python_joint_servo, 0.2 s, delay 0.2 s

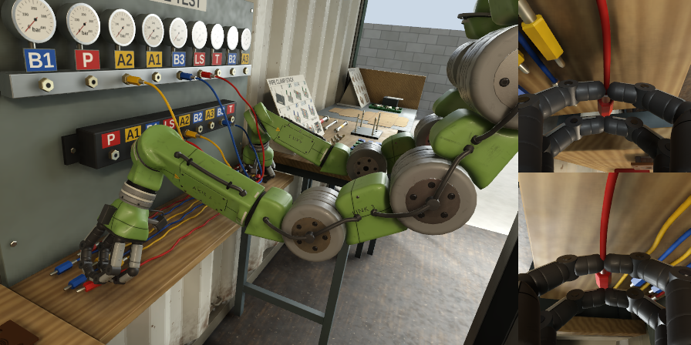R joints -6 13 31 64 108 124 116, 603 -265 25, 16 -46 -87, 94 33 0, 0, tips 18 -7 130, 18 7 131, -18 6 132, -18 -5 132. L joints 5 19 25 64 113 118 114, 613 358 27, 13 47 -87, -97 26 0, 1, tips 18 9 131, 18 -7 131, -18 -6 131, -18 5 131. Torso joints 657. Base. Camera 176 708 452, 37 -86 -36, -90 -43 10
right.servo_j([-0.098, 0.230, 0.540, 1.124, 1.889, 2.162, 2.025])
right.gripper.move(0.000)
right.move_thumb(0.018, -0.007, 0.130)
right.move_index(0.018, 0.007, 0.131)
right.move_middle(-0.018, 0.006, 0.132)
right.move_ring(-0.018, -0.005, 0.132)
left.servo_j([0.085, 0.337, 0.430, 1.117, 1.964, 2.066, 1.993])
left.gripper.move(0.001)
left.move_thumb(0.018, 0.009, 0.131)
left.move_index(0.018, -0.007, 0.131)
left.move_middle(-0.018, -0.006, 0.131)
left.move_ring(-0.018, 0.005, 0.131)
torso.move(0.657)
base.move(0.000, 0.000, 0.000)

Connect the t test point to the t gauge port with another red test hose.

right.servo_j([-0.098, 0.232, 0.543, 1.122, 1.885, 2.168, 2.021])
right.move_thumb(0.018, -0.001, 0.127)
right.move_index(0.018, -0.003, 0.125)
right.move_middle(-0.018, -0.005, 0.125)
right.move_ring(-0.018, 0.006, 0.125)
left.servo_j([0.085, 0.338, 0.433, 1.115, 1.959, 2.072, 1.988])
left.gripper.move(0.000)
left.move_thumb(0.018, 0.003, 0.127)
left.move_index(0.018, 0.003, 0.126)
left.move_middle(-0.018, 0.005, 0.124)
left.move_ring(-0.018, -0.006, 0.124)
